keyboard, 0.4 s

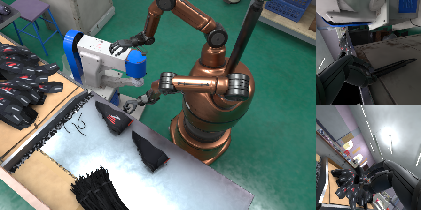R -198 1159 1056, -70 64 -32, -59 -77 -26, 24, tips 12 21 105, 18 58 105, 3 58 105, -11 58 102. L -128 1480 856, -41 71 -57, 82 0 -58, 12, tips 13 -26 104, 20 -51 105, 5 -50 106, -9 -33 56. Camera 2192, 4 85 53, 100 -4 0

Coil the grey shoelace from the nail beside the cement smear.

R> x1 L> x12 thumb 0 -5 0 index 0 6 0 middle 0 5 0
